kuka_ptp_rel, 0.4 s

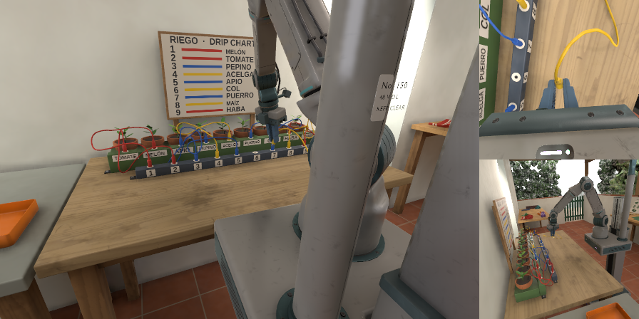R joints -29 28 -42 115 8 36 56, 520 -94 127, 9 -25 -96, -94 -33 0, 12. Torso joints 508. Base. Camera -228 299 367, 88 -30 -36, -32 -95 1

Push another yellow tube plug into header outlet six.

PTP_REL {A1 -6.16, A2 7.47, A3 -1.54, A4 -3.65, A5 -9.12, A6 -16.33, A7 -2.92}
GRIP(0.0)
